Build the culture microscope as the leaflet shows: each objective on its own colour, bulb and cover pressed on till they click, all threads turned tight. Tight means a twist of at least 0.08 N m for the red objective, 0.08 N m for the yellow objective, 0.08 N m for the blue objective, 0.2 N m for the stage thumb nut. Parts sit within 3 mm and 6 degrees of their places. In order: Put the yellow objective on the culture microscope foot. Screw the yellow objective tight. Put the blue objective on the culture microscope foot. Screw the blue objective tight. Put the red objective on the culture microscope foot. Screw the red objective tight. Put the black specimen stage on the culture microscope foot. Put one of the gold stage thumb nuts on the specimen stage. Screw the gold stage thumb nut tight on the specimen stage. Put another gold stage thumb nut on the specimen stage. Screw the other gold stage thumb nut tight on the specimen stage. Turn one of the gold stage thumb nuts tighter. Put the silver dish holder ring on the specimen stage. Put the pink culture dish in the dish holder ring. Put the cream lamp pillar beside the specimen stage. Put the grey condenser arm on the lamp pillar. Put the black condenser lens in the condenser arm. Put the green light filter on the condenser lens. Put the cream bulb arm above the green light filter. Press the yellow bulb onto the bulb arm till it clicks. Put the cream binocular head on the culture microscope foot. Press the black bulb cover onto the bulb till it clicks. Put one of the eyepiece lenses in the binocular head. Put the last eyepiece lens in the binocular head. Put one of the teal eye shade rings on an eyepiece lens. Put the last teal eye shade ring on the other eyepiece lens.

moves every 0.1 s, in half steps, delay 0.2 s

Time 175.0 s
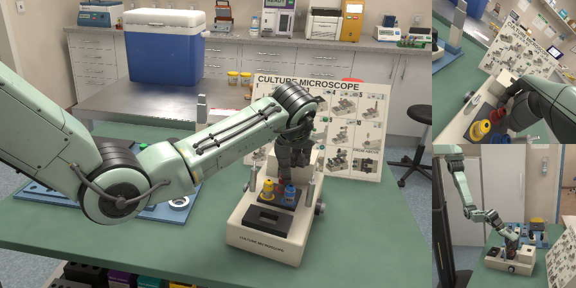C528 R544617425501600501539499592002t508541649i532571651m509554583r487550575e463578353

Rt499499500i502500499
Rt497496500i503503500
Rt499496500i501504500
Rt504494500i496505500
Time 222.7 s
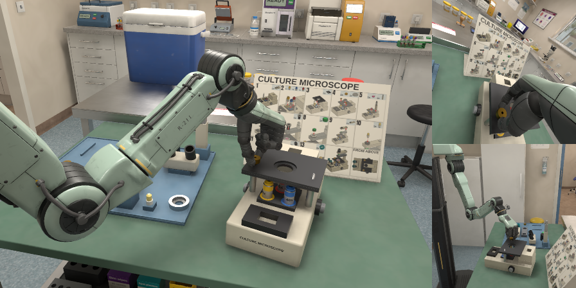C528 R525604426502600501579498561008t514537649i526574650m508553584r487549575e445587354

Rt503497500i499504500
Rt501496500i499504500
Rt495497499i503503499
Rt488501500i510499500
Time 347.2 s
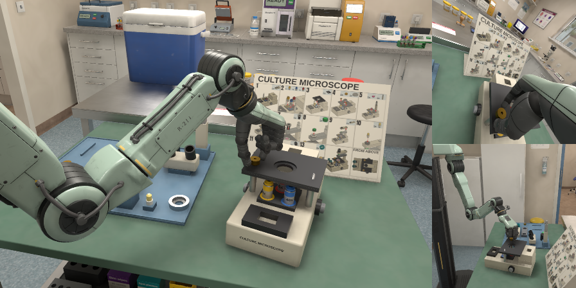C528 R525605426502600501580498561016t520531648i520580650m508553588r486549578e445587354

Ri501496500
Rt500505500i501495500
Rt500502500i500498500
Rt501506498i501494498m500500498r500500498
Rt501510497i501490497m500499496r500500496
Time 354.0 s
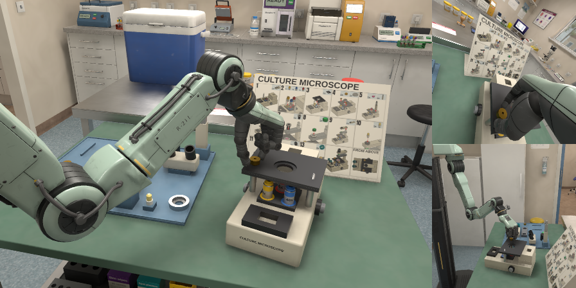C528 R525605426502600501579498561017t521530648i520580650m508554583r486551575e445588354

R502500499m500499504r500499502
R500500500t500501501i499501500m499498505r500498504
Rm499499505r500498504
Rt499497500i499503500r500499503
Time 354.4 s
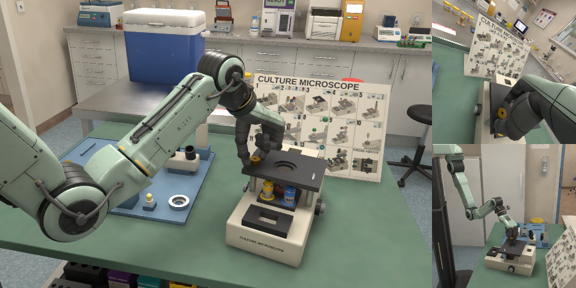C528 R525605426502600501579498561017t520531648i521581650m508553584r486551575e445587354

hold
hold
Rt500499500
R500488500i500501500
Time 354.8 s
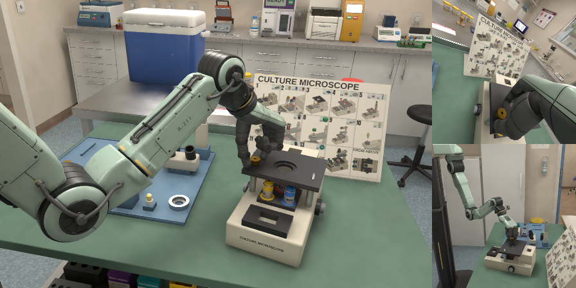C528 R525605426502600501580498561020t519529648i520583650m508552589r486549580e445587354

R498468501
R477466508500496500500
R438484519500486500500
R408504531500480500500
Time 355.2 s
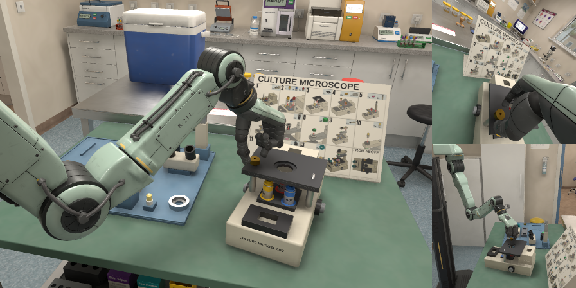C528 R525600426502600501579498561021t519528648i520584650m508552589r486549580e446587355

R399516535500478500500
R397522536498476501500
R396524534498476501500
R396524534501476502500
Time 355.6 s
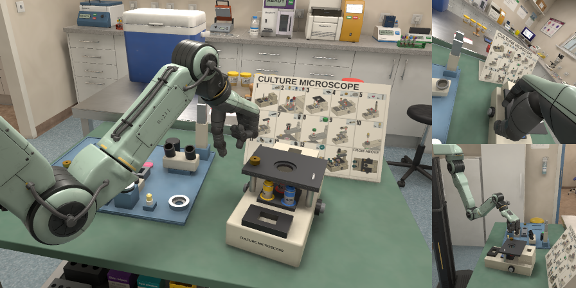C528 R508601432502600501571498570021t519528648i520584650m508552589r486549580e438590354

R397524536501476502500
R397524536499476503500
R396524534499476503500
R396524534501476502500
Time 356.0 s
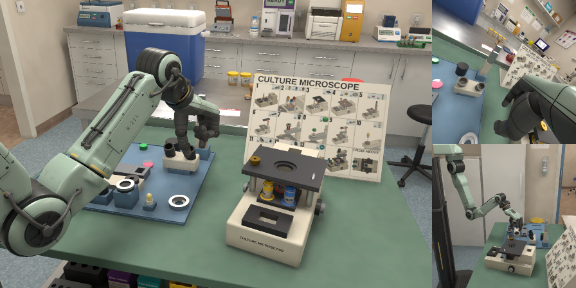C528 R485606440502600501557498582021t519528648i520584650m508552589r486549580e428593351

R397524536501478502500
R397522536501478502500
R396522534501476502500
R396524534499476503500
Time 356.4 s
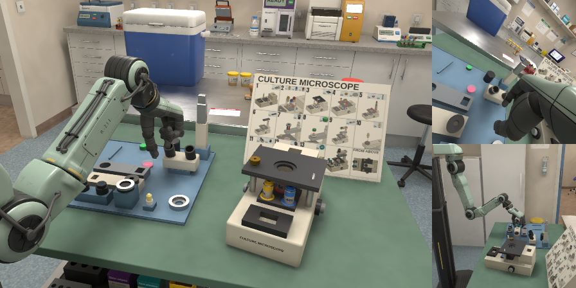C528 R462612447501600501542499591021t519528648i520584650m508552589r486549580e421595349

R396524534499476503500
R397522536501476502500
R397522536501476502500
R397524536500476500500
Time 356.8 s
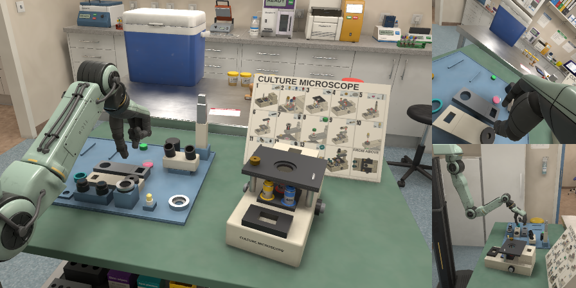C528 R439617455501600500525500597021t519528648i520584650m508552589r486549580e416596349

R397524536500476500500
R397524536501478502500
R397522536501478502500
R401520534501478502500
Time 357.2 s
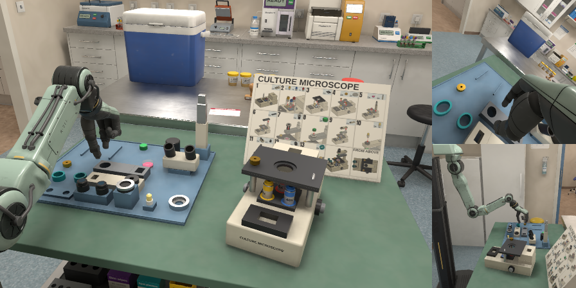C528 R416622463501600500507500600021t519528648i520584650m508552589r486549580e411595353

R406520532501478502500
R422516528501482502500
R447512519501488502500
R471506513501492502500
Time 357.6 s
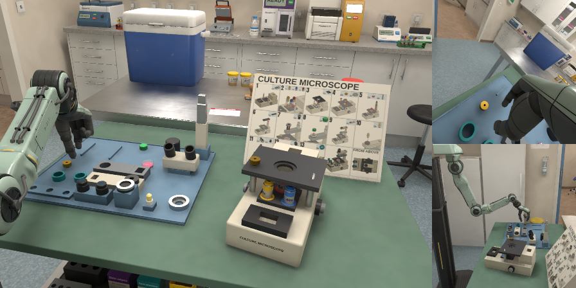C528 R394627470501600500490500599021t519528648i520584650m508552589r486549580e406593358

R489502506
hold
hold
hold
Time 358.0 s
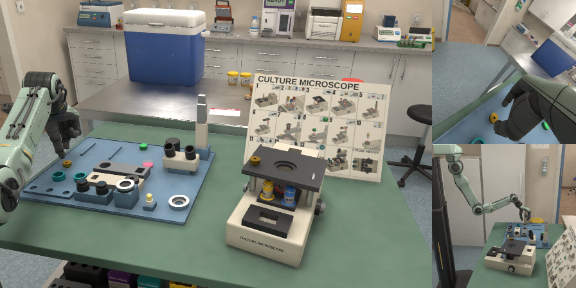C528 R386629473501600500483501599021t519528648i520584650m508552589r486549580e404592361

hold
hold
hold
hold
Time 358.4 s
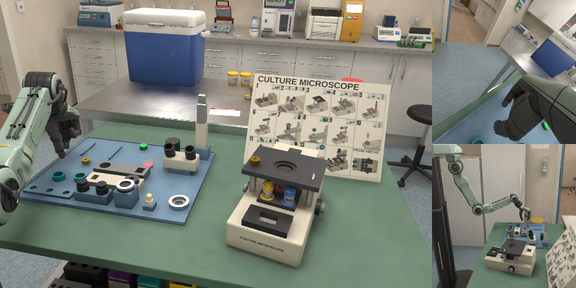C528 R386629473500600500483500599021t519528648i520584650m508552589r486549580e404592361

R514500504
R529500512
R548500522
R561500529
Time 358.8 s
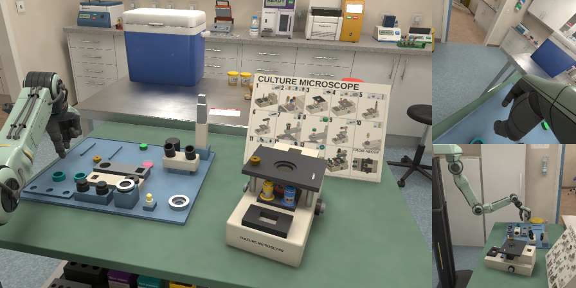C528 R388629474500600500483500599021t519528648i520584650m508552589r486549580e405592362

R563500530
R559500526
R544500520
R529498512
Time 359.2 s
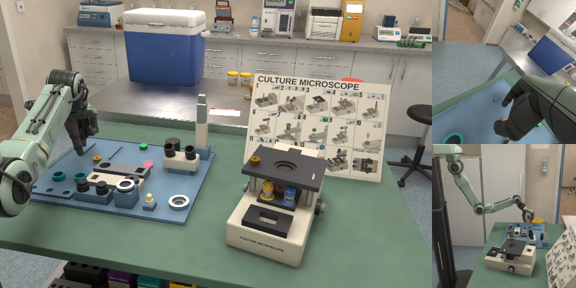C528 R399629479500600500483500599021t519528648i520584650m508552589r486549580e409590366

R513498507
hold
R500500500
hold
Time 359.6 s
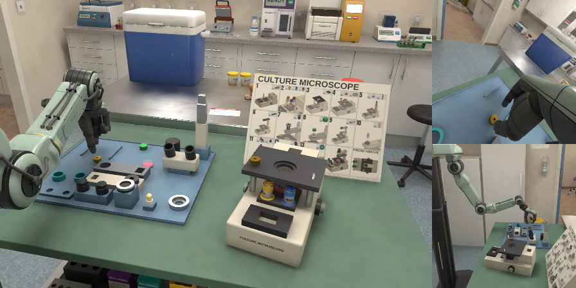C528 R406628482500600500483500599021t519528648i520584650m508552589r486549580e411588369

hold
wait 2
R502514499
R504526498
R504532495
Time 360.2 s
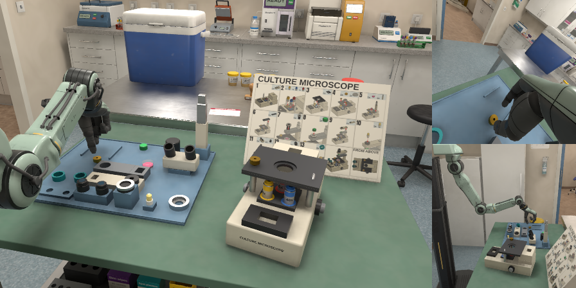C528 R406629483500600500483500599021t519528648i520584650m508552589r486549580e411588369

R504530498501500502500
R502528499
R500524500t500501500i500498500
R500520500t500505500i500495500
